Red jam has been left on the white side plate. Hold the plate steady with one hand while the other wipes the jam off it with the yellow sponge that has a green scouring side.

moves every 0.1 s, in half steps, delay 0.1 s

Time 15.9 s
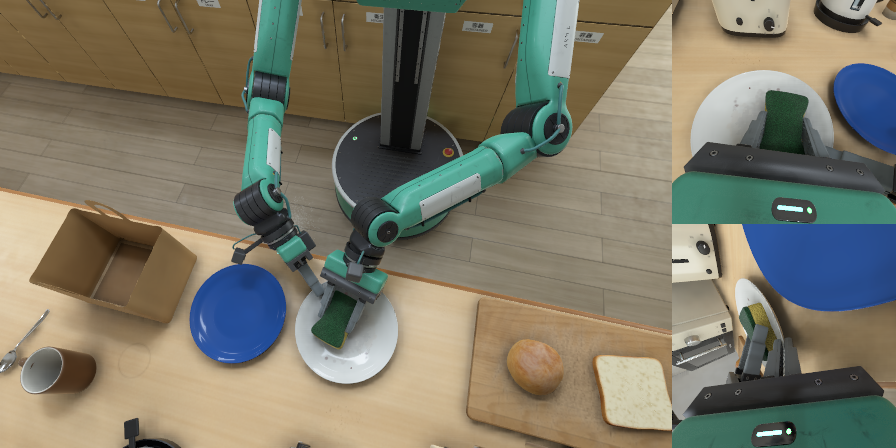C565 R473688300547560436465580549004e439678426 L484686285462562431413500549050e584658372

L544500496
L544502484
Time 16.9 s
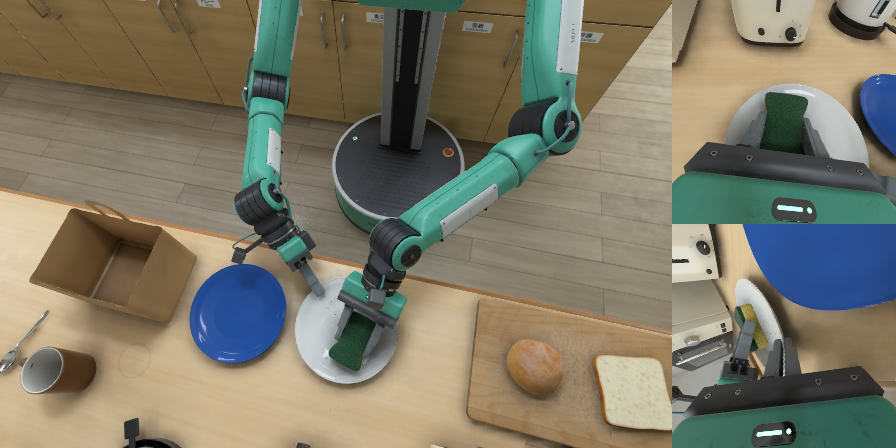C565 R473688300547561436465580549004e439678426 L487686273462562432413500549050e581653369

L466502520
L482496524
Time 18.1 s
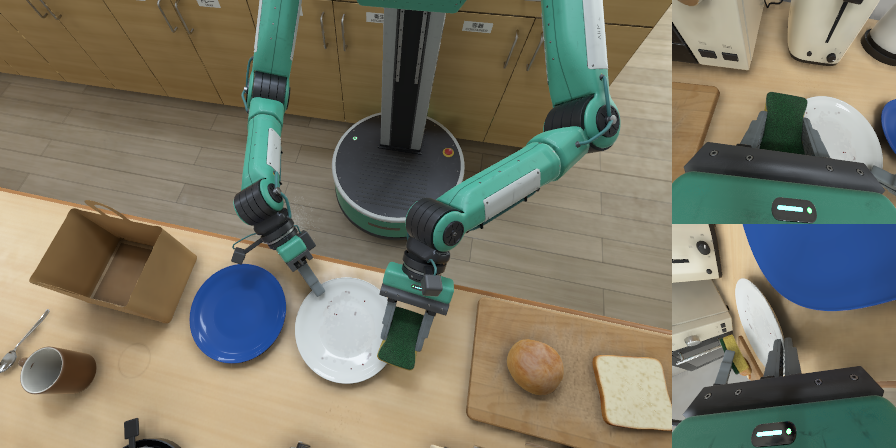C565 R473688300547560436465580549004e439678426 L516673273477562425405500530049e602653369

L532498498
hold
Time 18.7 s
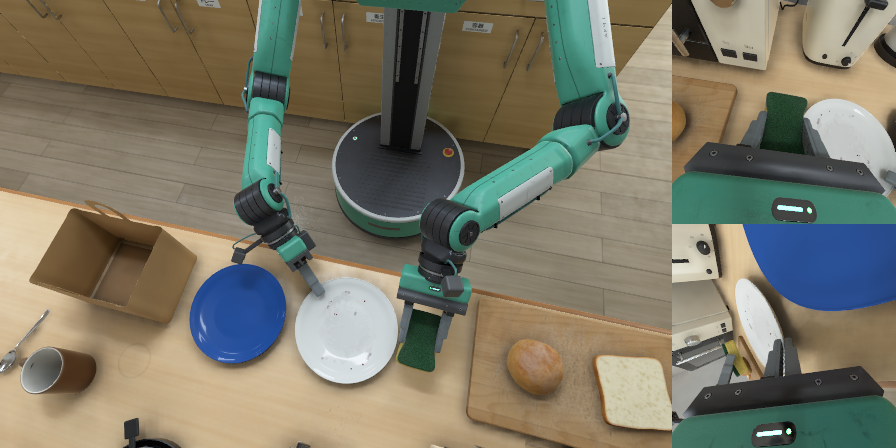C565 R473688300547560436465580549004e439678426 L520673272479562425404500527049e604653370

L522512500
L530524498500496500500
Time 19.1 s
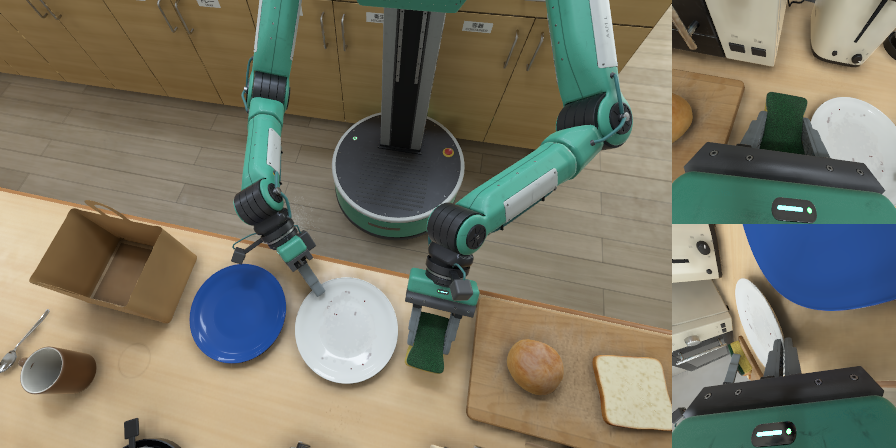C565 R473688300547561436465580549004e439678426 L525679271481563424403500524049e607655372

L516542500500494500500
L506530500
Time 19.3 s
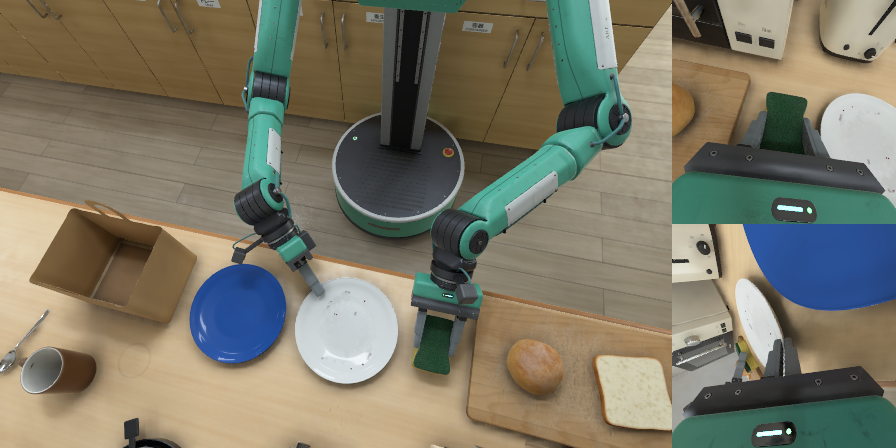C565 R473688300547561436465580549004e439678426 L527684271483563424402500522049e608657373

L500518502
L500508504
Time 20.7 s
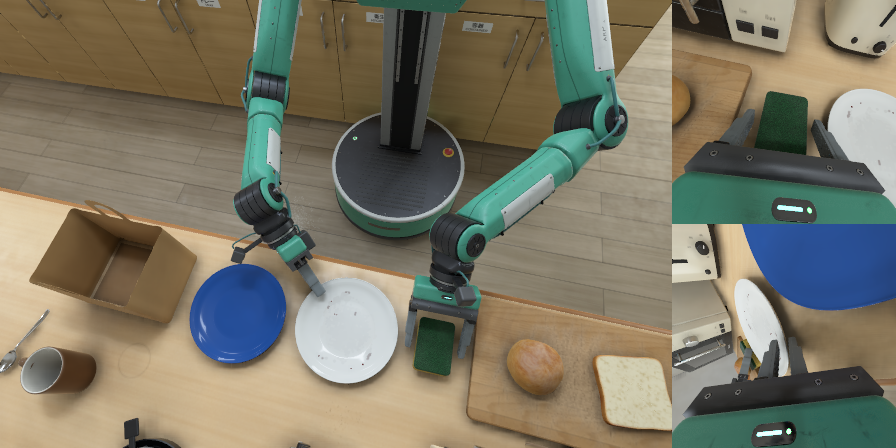C565 R473688301546562436464579550015e439678426 L528685272483563424402500521085e608658374

R474458540 L512434534
R471444546500500500520 L518428544
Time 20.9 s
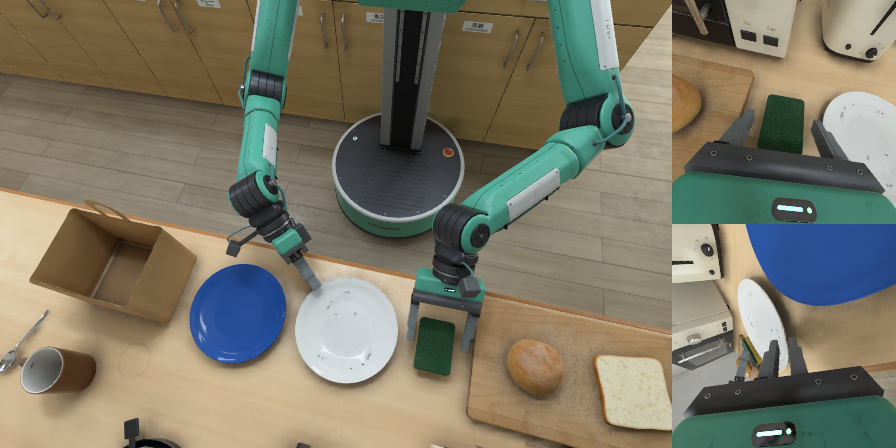C565 R469683305546562436464579550015e435679429 L529677276483562424402500521085e612656374

R469430548e472498512 L525432550
R470424544500500500526 L529436552
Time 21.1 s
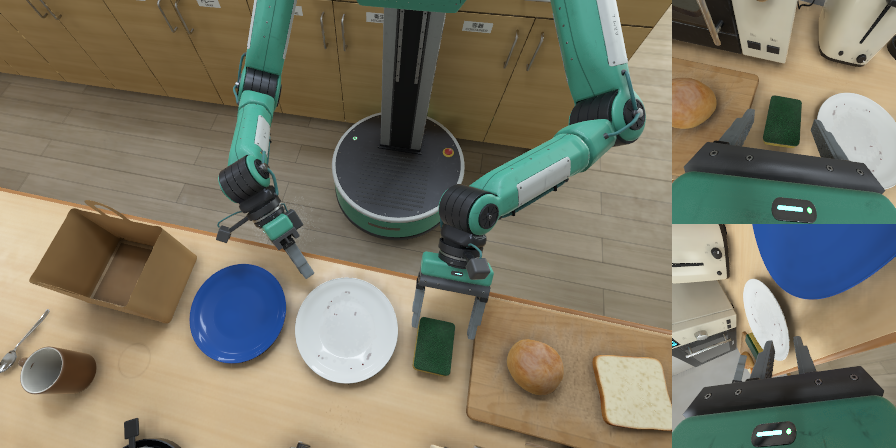C565 R467678309546562436464579550035e433679430 L531671280483562424402500521085e614655374

R474426538 L531444550
R478432532500498500520 L529454546
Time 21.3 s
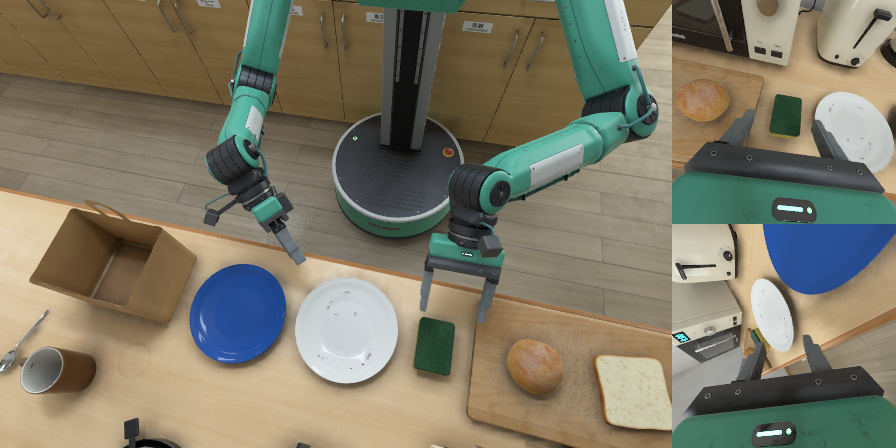C565 R463667315546561436464579550055e428678432 L535663286483562424402500521085e621653375

R480444528 L522464538
R488464520 L514476524
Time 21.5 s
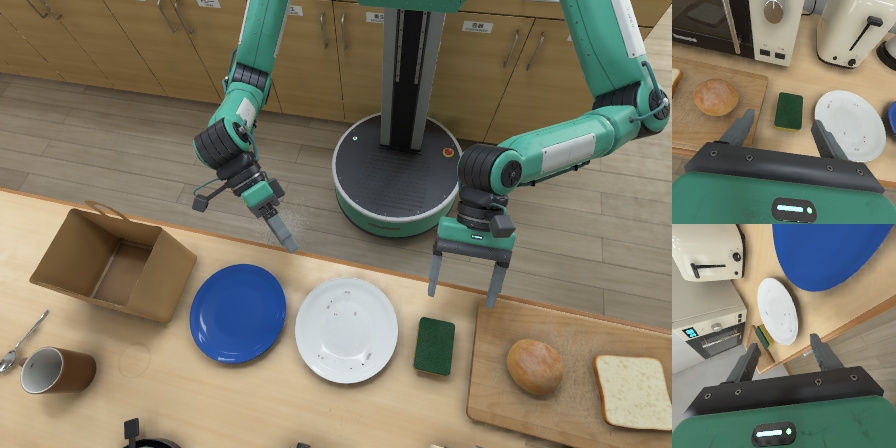C565 R461661318546562436464579550075e426676432 L538659291483562424402500521085e625652376

R494484508 L506488510
hold
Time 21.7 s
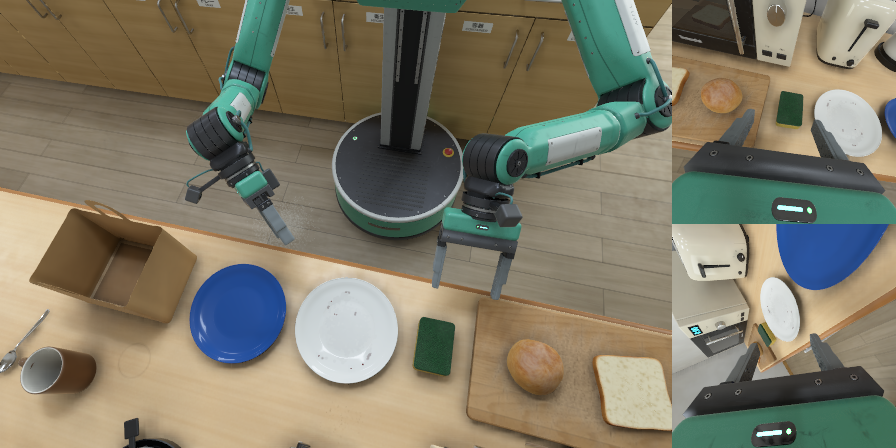C565 R460659319546562436464579550075e425676432 L538658292483562424402500521085e625652376

hold
hold
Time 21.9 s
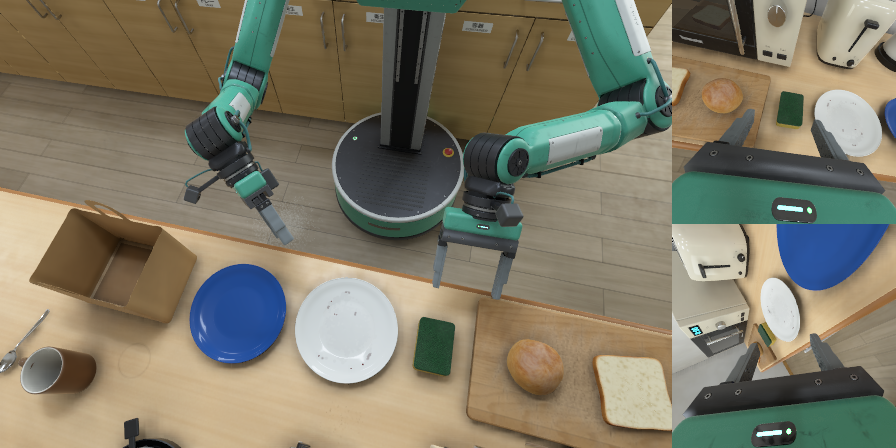C565 R460659318546562436464579550075e425676432 L538658291483563424402500521085e625652376

L500498504
hold
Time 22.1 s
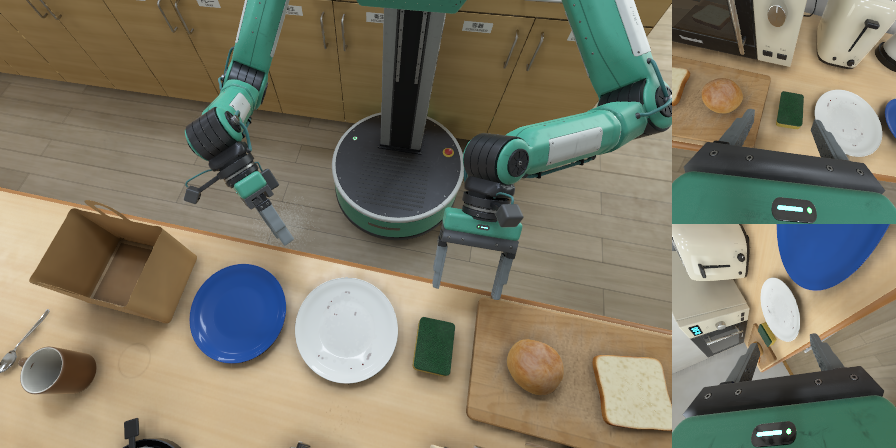C565 R460659318546562436464579550075e425676432 L538658292483562424402500521085e625652376

L498498504
L498498504
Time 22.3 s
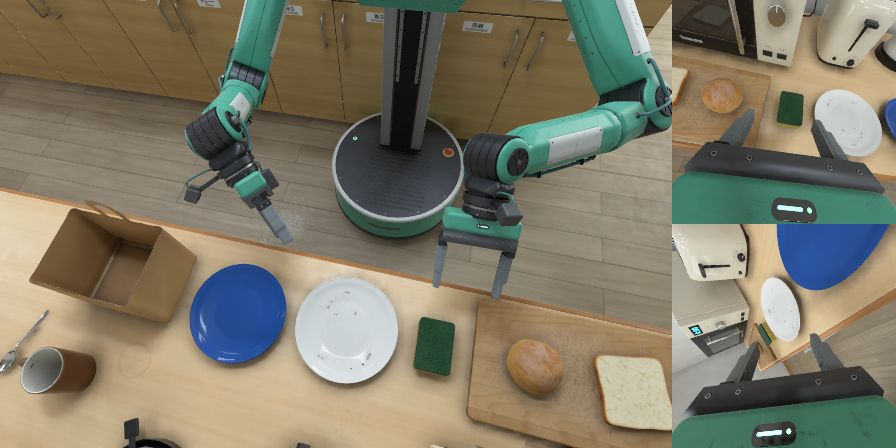C565 R460659318546562436464579550075e425676432 L538658292483562424402500521085e625652376

hold
hold
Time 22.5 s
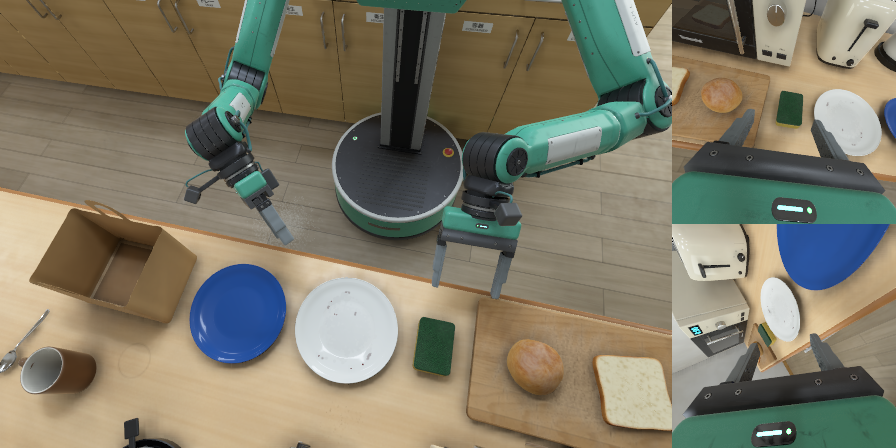C565 R460659318546562436464579550075e425676432 L538658292483562424402500521085e625652376

hold
hold
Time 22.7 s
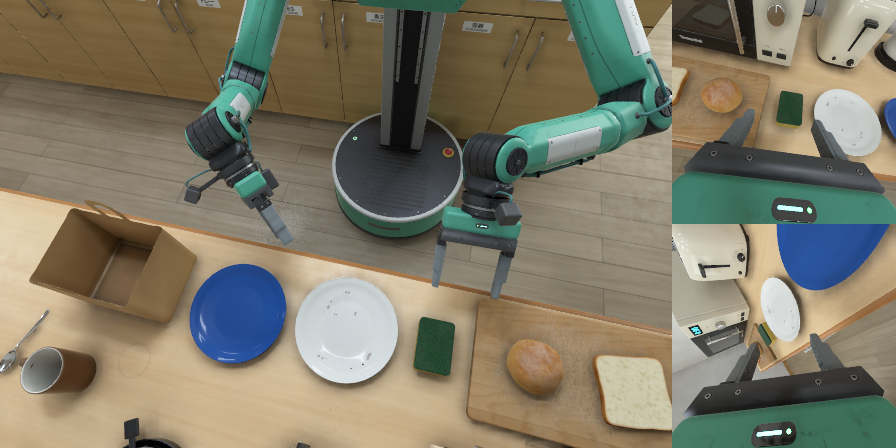C565 R460659318546562436464579550075e425676432 L538658292483562424402500521085e625652376

hold
hold
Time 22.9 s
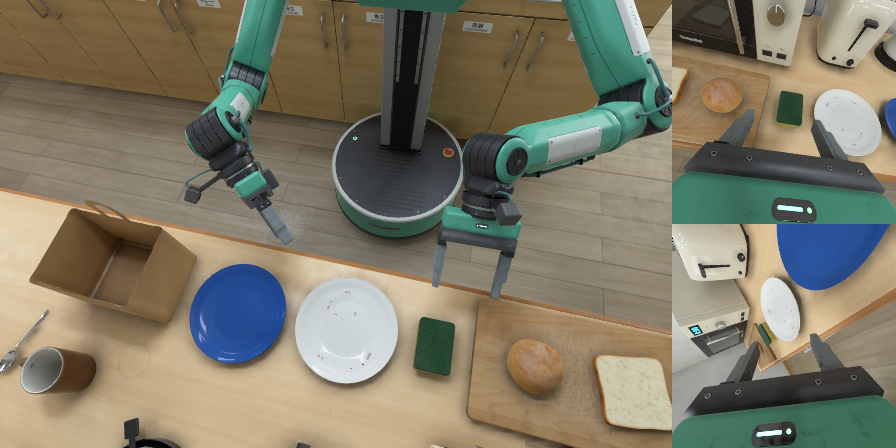C565 R460659318546562436464579550075e425676432 L538658292483562424402500521085e625652376

hold
hold
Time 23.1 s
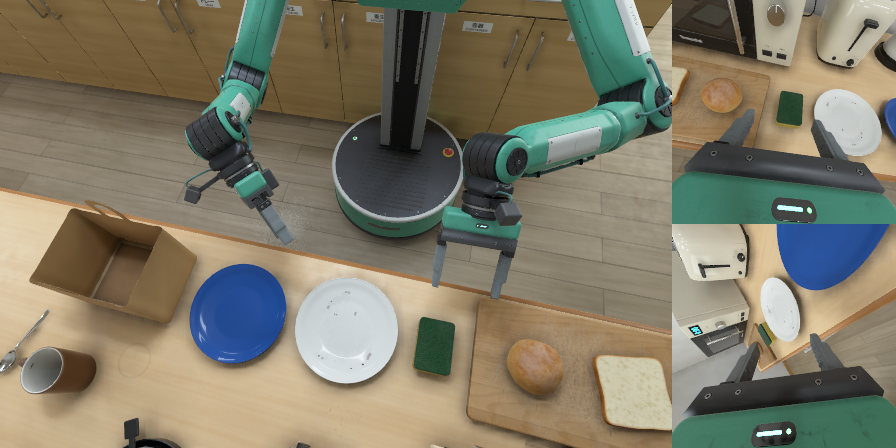C565 R460659318546562436464579550075e425676432 L538658292483562424402500521085e625652376

hold
hold
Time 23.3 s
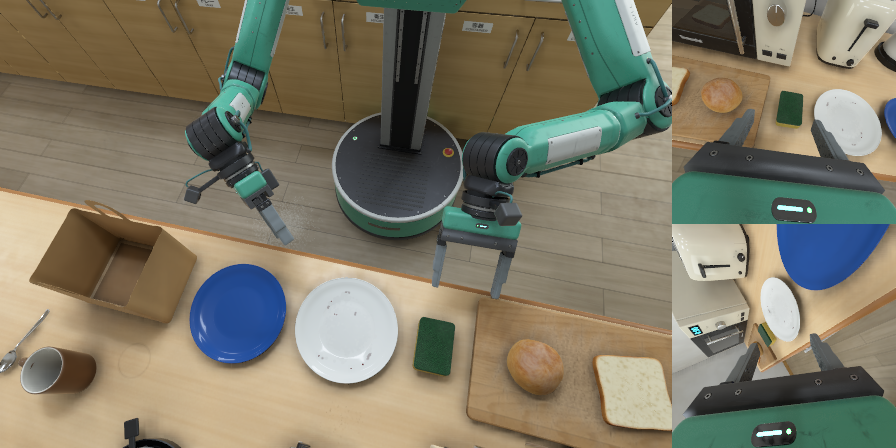C565 R460659318546562436464579550075e425676432 L538658292483562424402500521085e625652376

hold
hold
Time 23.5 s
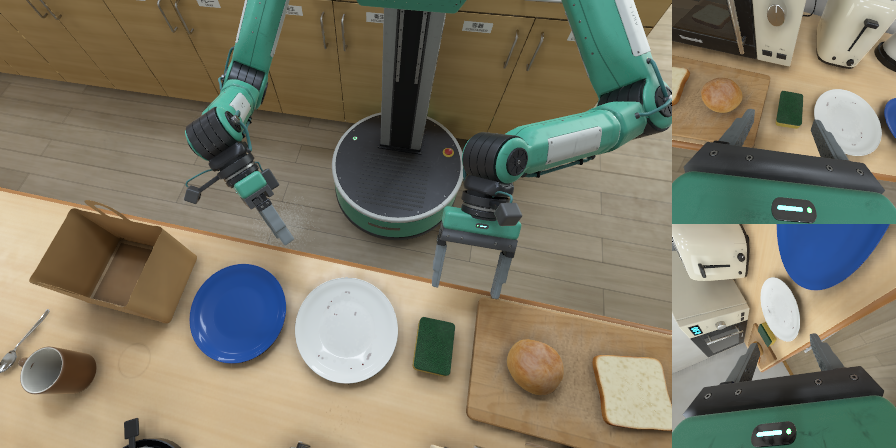C565 R460659318546562436464579550075e425676432 L538658292483562424402500521085e625652376

hold
hold
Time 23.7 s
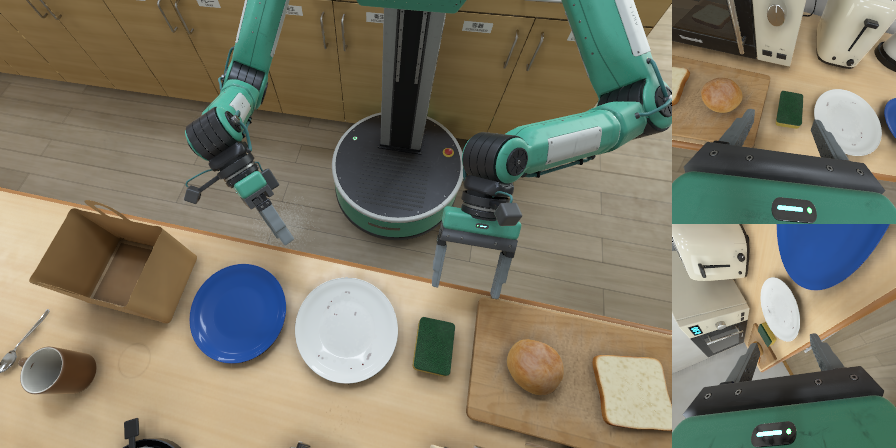C565 R460659318546562436464579550075e425676432 L538658292483562424402500521085e625652376

hold
hold
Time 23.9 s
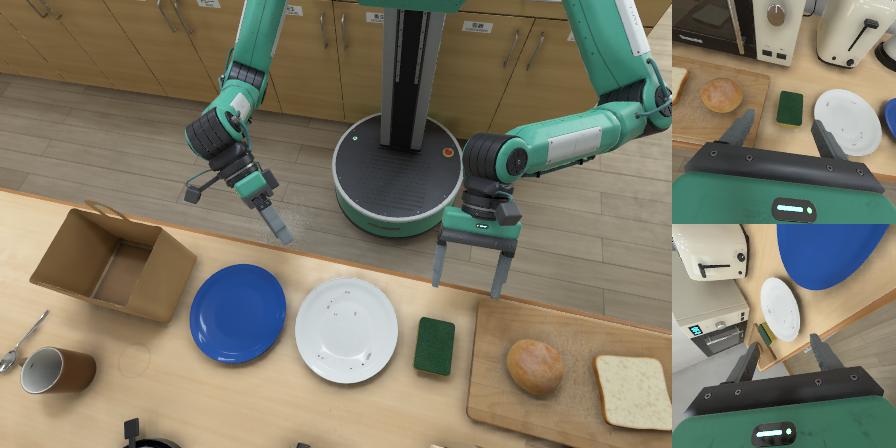C565 R460659318546562436464579550075e425676432 L538658292483562424402500521085e625652376

done
